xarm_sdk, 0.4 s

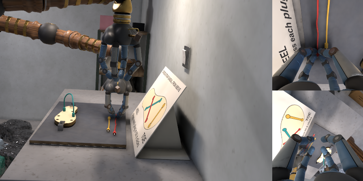R 885 -210 271, 0 0 -100, -97 26 0, 38, tips 0 -29 179, 29 0 179, 0 28 179, -28 0 179. L 882 69 36, 0 0 -100, -71 -71 0, 12, tips 0 15 179, 15 0 179, 1 -17 179, -17 1 179. Camera 886 -1251 468, 6 97 -23, 100 -4 7
right.set_servo_cartesian([884.5, -210.2, 271.5, -179.9, 0.2, -105.0])
right.set_gripper_position(164)
right.move_thumb(0.0, -28.9, 178.9)
right.move_index(28.7, 0.0, 178.9)
right.move_middle(0.5, 28.4, 178.7)
right.move_ring(-28.5, -0.1, 179.1)
left.set_servo_cartesian([882.5, 69.3, 36.3, 180.0, -0.2, -45.0])
left.set_gripper_position(52)
left.move_thumb(0.0, 14.6, 178.9)
left.move_index(14.7, -0.5, 179.0)
left.move_middle(1.0, -17.0, 179.0)
left.move_ring(-17.2, 1.1, 178.9)

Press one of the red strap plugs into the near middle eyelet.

right.set_servo_cartesian([884.7, -210.1, 271.4, -179.9, 0.1, -105.0])
right.set_gripper_position(165)
right.move_thumb(0.0, -29.0, 178.9)
right.move_index(28.8, 0.0, 178.9)
right.move_middle(0.5, 28.5, 178.7)
right.move_ring(-28.6, -0.1, 179.1)
left.set_servo_cartesian([881.9, 69.6, 37.5, 179.9, 0.0, -45.0])
left.set_gripper_position(0)
left.move_thumb(0.0, 9.6, 175.9)
left.move_index(7.7, -0.4, 175.1)
left.move_middle(0.0, -9.0, 175.0)
left.move_ring(-9.1, 0.2, 175.0)
